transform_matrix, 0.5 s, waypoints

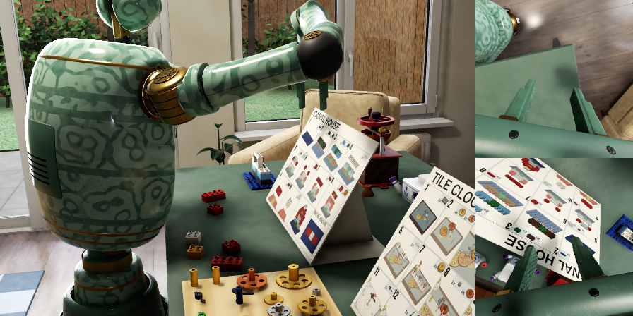R 467 -282 303, 5 2 -100, -28 96 0, 48. L 418 323 131, -1 1 -100, 84 54 0, 48. Base. Camera -540 -1223 560, 60 75 -27, 77 -63 -4
right matrix: -0.957 -0.285 0.055 0.467 -0.284 0.959 0.015 -0.282 -0.057 -0.001 -0.998 0.303; gripper: 0.048
left matrix: -0.544 0.839 -0.009 0.418 0.839 0.544 0.006 0.323 0.009 -0.004 -1.000 0.131; gripper: 0.048
base: 0.000 0.000 0.000

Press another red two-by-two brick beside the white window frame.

right matrix: -0.993 0.087 0.080 0.412 0.086 0.996 -0.013 -0.471 -0.081 -0.006 -0.997 0.313
left matrix: -0.544 0.839 -0.007 0.418 0.839 0.544 0.006 0.323 0.009 -0.003 -1.000 0.131
